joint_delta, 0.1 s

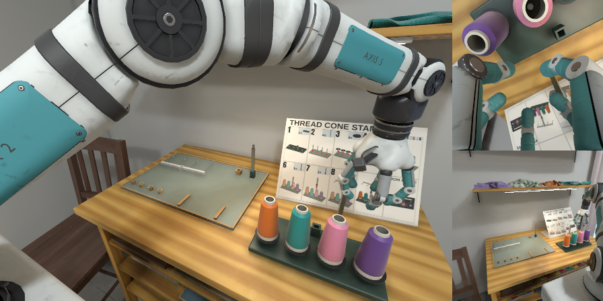R joints 41 48 57 4 72 -50, 599 -451 191, 7 2 -100, 99 14 8, 59, tips 0 -37 147, 36 -12 147, 22 30 146, -22 30 146, -35 -11 146. Torso joints 643. Base. Camera 106 -348 490, 80 42 -42, 45 -89 -3

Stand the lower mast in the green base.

R468548427503512572501t500499500i499500500m500499500r499500501l499500500 B500500500
